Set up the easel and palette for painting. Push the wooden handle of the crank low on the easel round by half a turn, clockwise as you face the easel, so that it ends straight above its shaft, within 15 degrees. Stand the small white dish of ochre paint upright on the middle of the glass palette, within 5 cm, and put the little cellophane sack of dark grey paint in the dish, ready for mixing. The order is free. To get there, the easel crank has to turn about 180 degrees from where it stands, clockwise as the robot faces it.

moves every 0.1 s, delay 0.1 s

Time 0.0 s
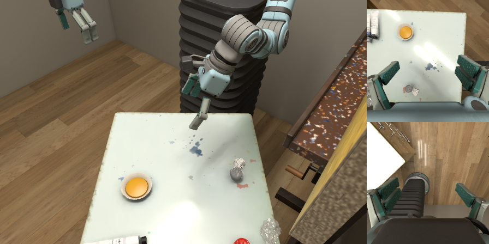C546 R416603444500600500423500563120e452565489 L503620378457590495494503600120e559594425

hold
L505503500496503498500
L513508498490508496494
L522513497485513492500
L529516497481517489495
L537517498478520485500
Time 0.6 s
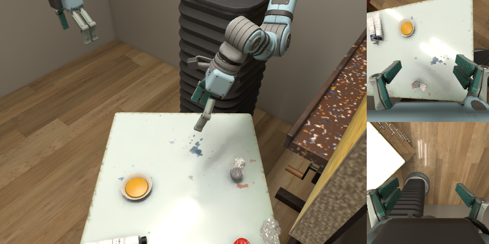C546 R416604444500600500423500563120e452565489 L510624377463592485509520598112e562598428

L543517499477522481495
L547516501478523478500
L550514502480523476495
L553513504483523473500
L554512505486522471495
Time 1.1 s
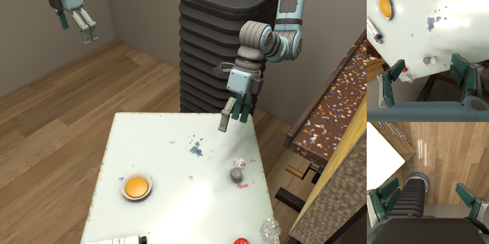C546 R416604444500600500423500563120e452565489 L534632377484590459558542570101e577609438

L555513507488522469500
L553512508491522468495
L552513509494522467500
L549513511496522468495
L545515512498523468500
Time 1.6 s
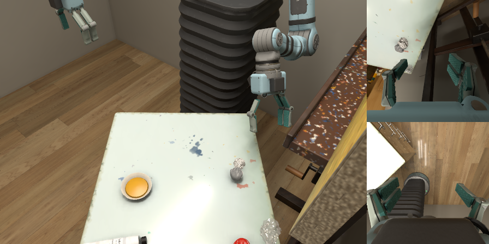C546 R416603444500600500423500563120e452565489 L559638381510583445593512534092e595613450

L542517512500523467494
L537519513502523468500
L533522514503524469495
L530525515504524470500
L528527516505524470494
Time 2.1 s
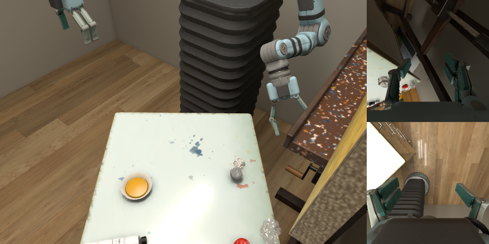C546 R416603444500600500423500563120e452565489 L580647388528572436590457490077e609612464

L525528517506525470500
L521528518506525471495
L520529519506525471500
L517528518506525471495
L514527518507525471500
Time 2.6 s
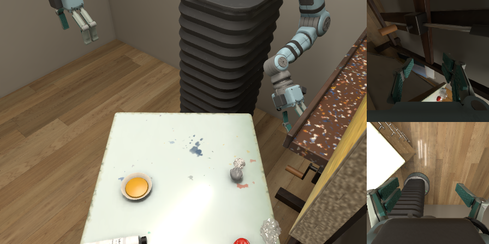C546 R416603444500600500423500563120e452565489 L594664397533561428534421449065e614611480

L512527518507525471496
L510526518507524472500
L507524517507522475497
L504521516507520478500
L502517513506516483500
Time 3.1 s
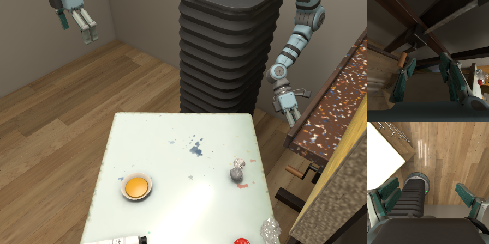C546 R416603444500600500423500563120e452565489 L599677406529554421468428439056e612611490

L501511509504510490500
L501505504502504496500
hold
L500500500
hold
R500502500 L500502500
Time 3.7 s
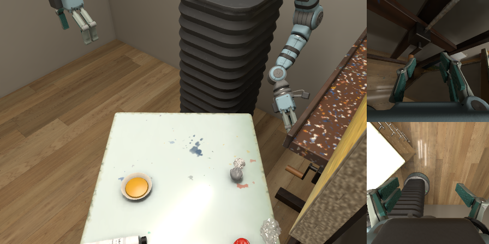C546 R416604444500600500423500563120e452565489 L599681409526554420451436441056e611611492

R500507501e500508500 L500507500e501507500
R500514501e500515500 L500514500e501515500
R500521500e500522500 L500521500e501521500
R500524499e500523500 L500525500e499523499
R500525500e500524500 L500525500e499523499
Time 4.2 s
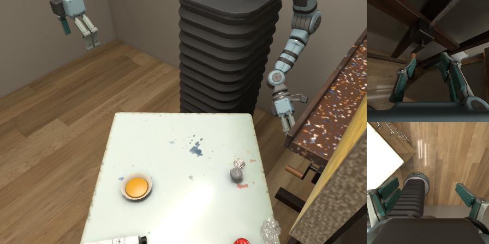C546 R416610445500600500423500563120e452570489 L599687409526554420452436441056e611616491

R500523500e500523500 L500522500e500522500
R500520500e500522500 L500521501e501521500
R500521500e500522500 L500522501e500522500
R500522500e500522500 L500522500e500522500
R500522500e500522500 L500521500e500521500
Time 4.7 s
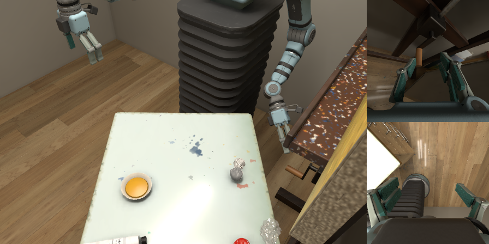C546 R416622444500600500423500563120e453583489 L599700409526554420452436441056e610628491

R500520500e500521500 L500520500e501520500
R500519500e500520500 L500519500e501520500
R500517501e500519500 L500517500e502519501
R500512501e499516499 L500513500e504517502
R500506500
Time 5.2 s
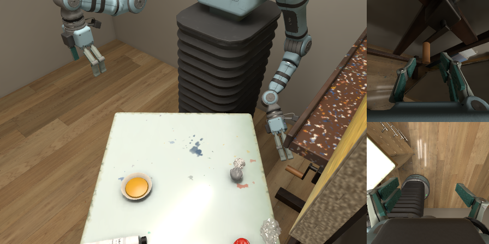C546 R416633444500600500422500563120e452594489 L599711409526554420452436440056e611640491

hold
hold
hold
hold
L501506494
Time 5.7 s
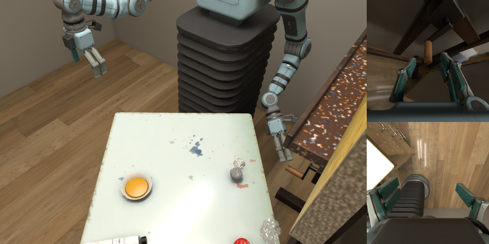C546 R416635444500600500423500563120e452596489 L599712409526554420452436441056e611642492

L502512488500500500496
L502516483
L502518481
L503515483
L503511486
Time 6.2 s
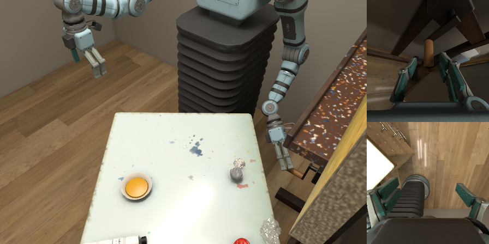C546 R416635444500600500422500563120e452596489 L600719402526554420451435441052e607645484

L503509489
L503507492
L502504495
hold
hold
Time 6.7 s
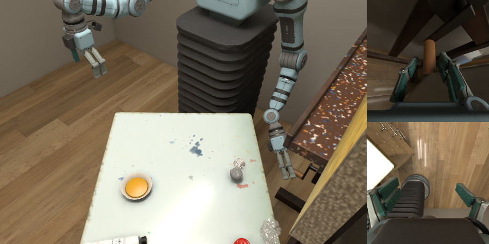C546 R416635444500600500423500563120e452596489 L602723396526554420451436441052e605646477

L500500501500500500463
hold
L500500500
hold
hold
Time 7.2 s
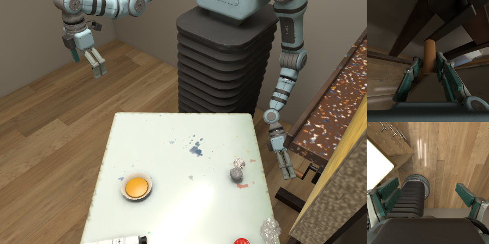C546 R416635444500600500423500563120e452596489 L602723396526554420451436441028e605646477

R501500500
hold
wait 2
L506501508503499499500
L512499515505499498500
L516495519505499497500
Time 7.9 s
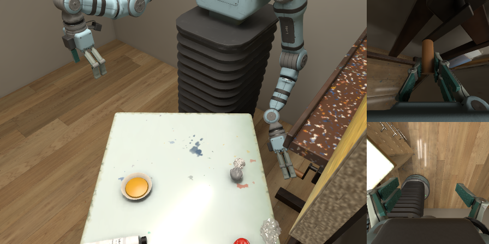C546 R416635444500600500423500563120e452596489 L602723397526555421450437440022e605646478

L518490521504499496500
L518486521505498495500
L517481520506498494500
L516476518506498494500
L515472516505498493500
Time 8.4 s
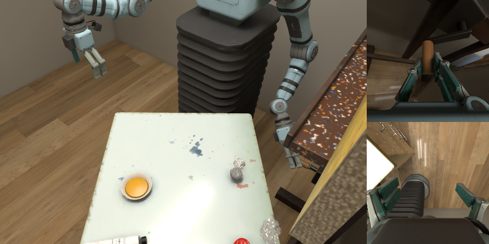C546 R416635444500600500423500563120e452596489 L609718405529561426446447435023e617640485

L512468512505498493500
L508466508506498492500
L504465502506498492500
L501465498505499493500
L497467493504500493500
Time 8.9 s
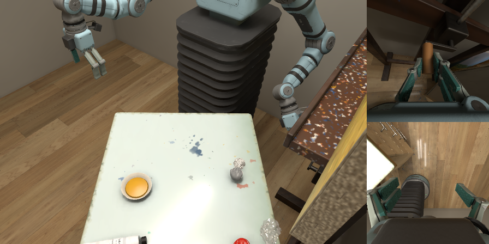C546 R416635444500600500423500563120e452596489 L614701411538568438441466427023e629631484

L493469490505500493500
L490472485504500493500
L488476482504500493500
L485480480503501494500
L485486480503501495500
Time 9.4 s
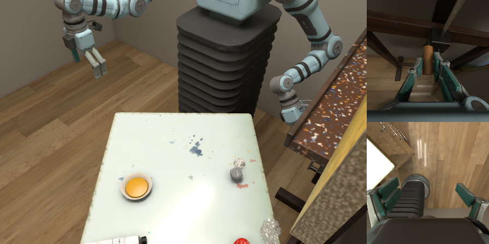C546 R417635444500600500422500563120e452596488 L610686406547571447439483423023e629632473

L486491481503501497500
L486494482502501498500
L490497487
L495499493499501500500
hold
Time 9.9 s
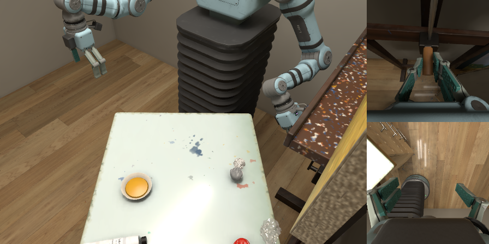C546 R416635445500600500423500563120e452596489 L604682399552571452438493422023e620638465

hold
L500500500500500500500
hold
hold
L499500499
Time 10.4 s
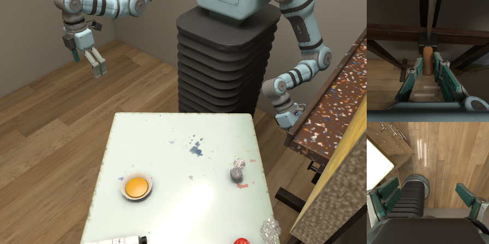C546 R416635445500600500423500563120e452596489 L603682399552571452438492422023e620638465

L500500500
hold
hold
hold
L500500500500500500518
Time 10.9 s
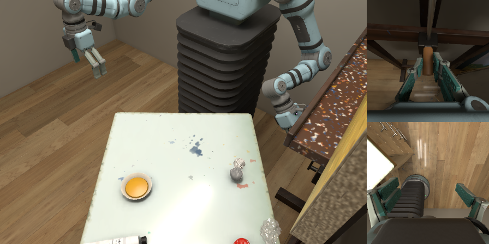C546 R416635444500600500422500563120e452596489 L603682399552571452438493422023e620638465

hold
hold
hold
L500499501500500500505
L496494504499501501500
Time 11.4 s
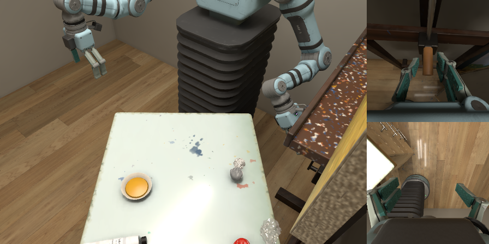C546 R416635444500600500422500563120e452596489 L603682399552571452438493422042e620638465

L490487508499501501509
L483478510497501500500
L477470509495503498509
L474466501491505497500
L471466491487507496507
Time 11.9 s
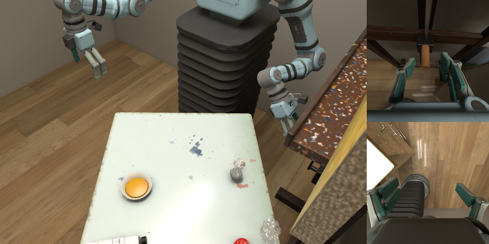C546 R416635444500600500423500563120e452596489 L598675402550569448436489424057e615641469

L467467484485508497500
L461468481485508498505
L458472481487508498500
L457477482490509499504
L456481482494512500500
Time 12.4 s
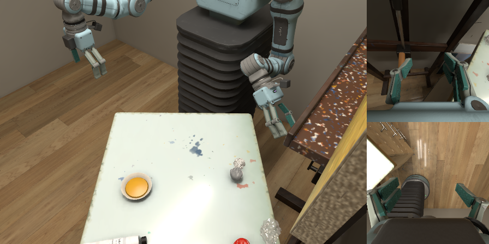C546 R416635444500600500423500563120e452596489 L578656395544552427425476438073e590650477

L457483483499516500504
L456484482502519499500
L454484481503520499504
L452485481503519499500
L450485481503519499503
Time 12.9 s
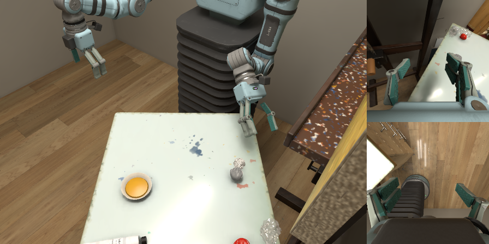C546 R416635444500600500423500563120e452596489 L554647385523551417411477461084e571650473

L448485481502519500500
L448485481502518500503
L448486482502517499500
L449486482502517499504
L449485482502517499500
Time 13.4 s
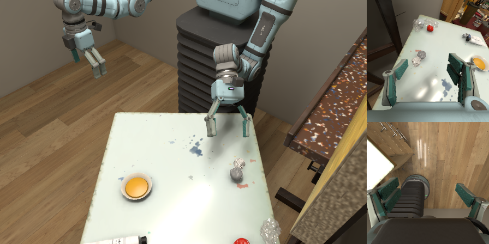C546 R416635444500600500423500563120e452596489 L528639375500556417402481488090e556645461

L448485482503518499503
L448485482503518499500
L449486482502517499503
L449485482502517499500
L449485483501517500504
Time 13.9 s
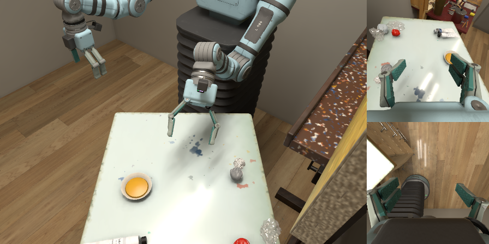C546 R416635444500600500423500563120e452596489 L501632365479560423402486516099e543634447

L451485484501517500500
L454486485501516499500
L462488487501514499500
L473491491501511500500
L485494496
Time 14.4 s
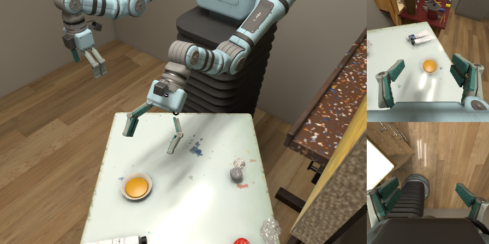C546 R416635444500600500422500563120e452596489 L477626356464564432408489539103e534616434

L494496499500503501500
hold
hold
hold
R500502500 L500503499
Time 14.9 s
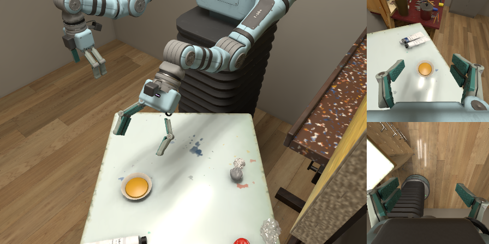C546 R416635444500600500423500563120e452596489 L472624354458564436412488545103e533612432

R500508500e500509500 L500509500e501510500
R500517500e500518500 L500516500e500519500
R500524500e500525500 L500523500e500525500
R500526500e500525500 L500526500e501525501
R500526500e501525501 L500527500e501525502
